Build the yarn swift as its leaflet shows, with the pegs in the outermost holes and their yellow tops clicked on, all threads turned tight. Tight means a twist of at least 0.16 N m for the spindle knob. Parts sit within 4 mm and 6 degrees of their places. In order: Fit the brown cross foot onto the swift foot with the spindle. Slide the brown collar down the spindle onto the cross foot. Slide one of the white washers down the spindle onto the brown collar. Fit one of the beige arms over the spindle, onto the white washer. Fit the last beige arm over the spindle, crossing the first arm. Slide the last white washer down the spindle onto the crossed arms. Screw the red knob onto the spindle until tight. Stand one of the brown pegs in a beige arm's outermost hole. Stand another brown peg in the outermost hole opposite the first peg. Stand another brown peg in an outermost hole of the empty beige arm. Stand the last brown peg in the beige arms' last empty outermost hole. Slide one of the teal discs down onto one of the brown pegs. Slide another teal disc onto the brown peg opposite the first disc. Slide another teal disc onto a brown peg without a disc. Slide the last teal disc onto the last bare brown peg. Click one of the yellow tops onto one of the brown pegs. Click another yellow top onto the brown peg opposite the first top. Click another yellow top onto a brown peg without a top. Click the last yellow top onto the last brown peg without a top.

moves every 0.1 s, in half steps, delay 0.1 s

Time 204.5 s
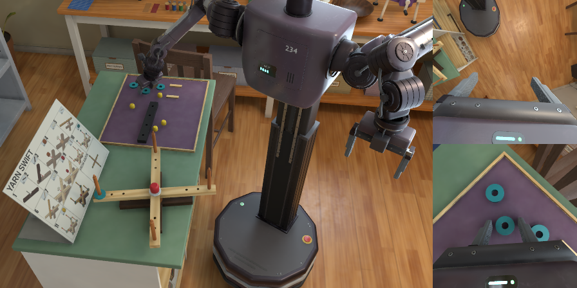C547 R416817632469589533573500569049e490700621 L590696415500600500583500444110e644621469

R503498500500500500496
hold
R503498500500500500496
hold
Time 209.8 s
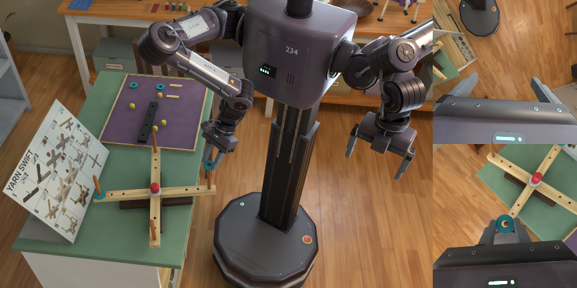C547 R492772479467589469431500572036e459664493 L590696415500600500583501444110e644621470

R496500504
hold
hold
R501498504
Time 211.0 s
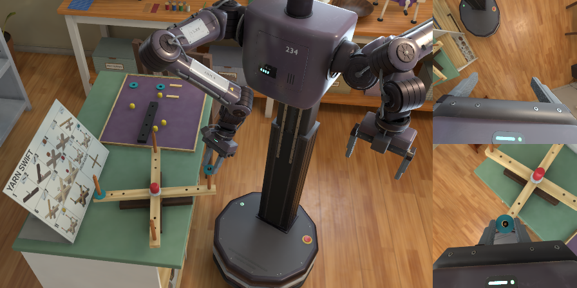C547 R492781480467589469431500573036e460672491 L590696415500600500583500444110e644621470

R500562503
R500562503e490558507
R501562504e476574524
R500552506e473566530
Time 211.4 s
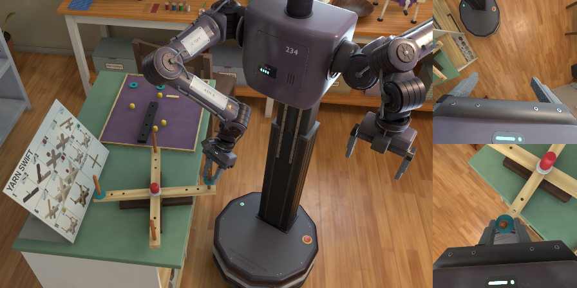C547 R492795480467589469431500572036e458686492 L590696415500600500583501444110e644621470

R499532504e483540523
R499514501499500499516e493516513
R501506501e494504506
R501500501
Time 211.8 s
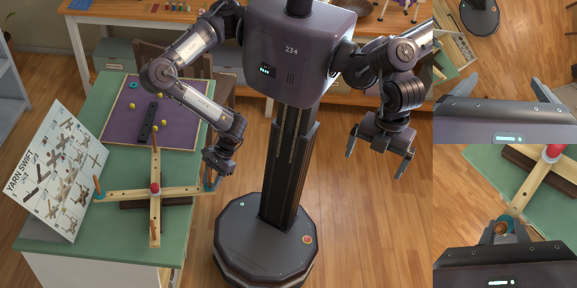C547 R491802480467589469431500573036e456692496 L590696415500600500583500444110e644621470

hold
hold
hold
hold
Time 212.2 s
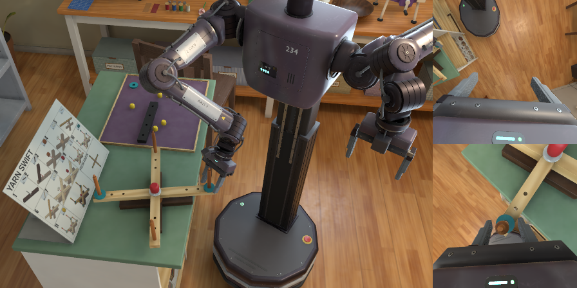C547 R492802480467589469431500573052e455692496 L590696415500600500583501444110e644621470

hold
hold
hold
R500480503e490498510
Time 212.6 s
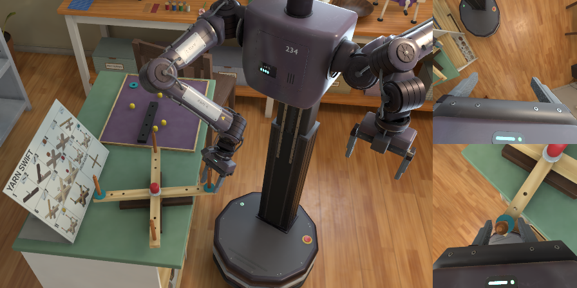C547 R492802480467589469431500573052e455692496 L590696415500600500583500444110e644621470

R500458503e486488511
R499430504
R497406503e496432493
R492396506499502501500e513394481
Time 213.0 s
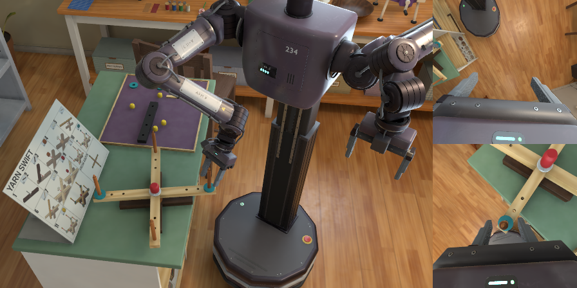C547 R492787480468589468431501572052e453684497 L590696415500600500583500444110e644621470

R480402512500506503500e515376490
R451428527501516501500e485406527
R423458545501526501500e443444567
R407482555500528500500e432470587
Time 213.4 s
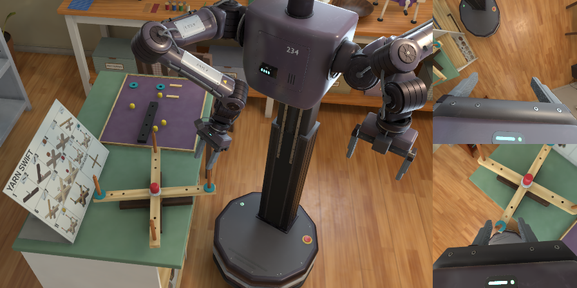C547 R482771485463589473440500580052e449664502 L591696414499600500583501444110e644621470

R402496558500530500500e433480600
R406500559500530500500e436490614
R412498562500530500500e438510638
R414498565500530500500e451516653
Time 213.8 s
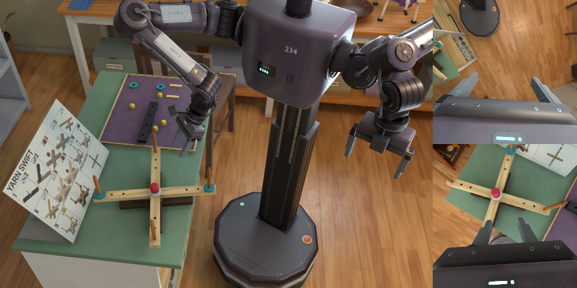C547 R461771498459589481459500591052e435662529 L590696415500600500583500444110e644621470

R416498569501530501500e469514660
R422498569500528500500e488532667
R424500569500528500500e508552675
R427504572499528501500e532570671
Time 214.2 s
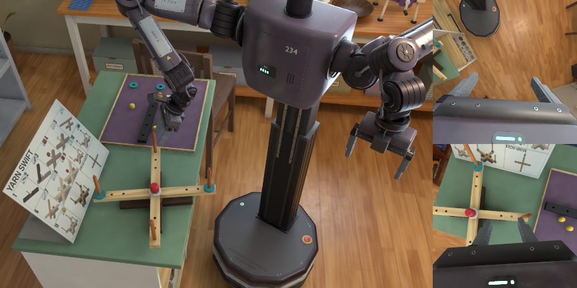C547 R443770513456589491480500598052e432669567 L590696415500600500583501444110e644621470

R430508574499528501500
R434514579500530500500e571572634
R437520584501530501500e569544601
R437522587501528501500
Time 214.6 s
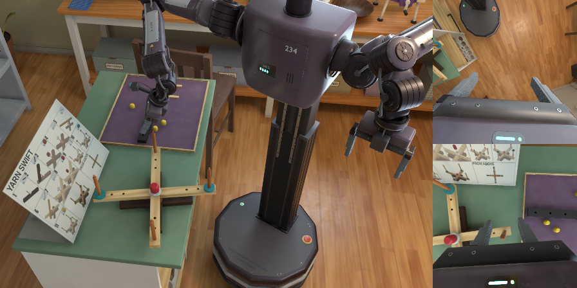C547 R430773528455589500500500600052e443683593 L590696415500600500583500444110e644621470

R440524587501528501500
R446524590500530503500
R450526591499530501500e557514545
R456526594500528500500e551514536
